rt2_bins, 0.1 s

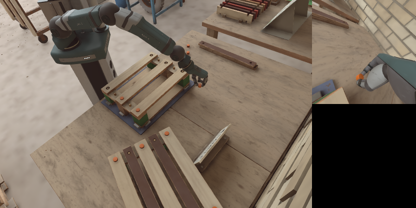R 300 713 913, 0 1 -100, 34 94 1, 5, tips 15 33 124, 15 62 125, 7 45 63. Base. Camera 1081 549 1738, -63 -8 -77, 3 99 -12

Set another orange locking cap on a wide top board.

0 128 128 138 128 128 128 255 128 128 128 128 128 128 128 128 128 128 128 128
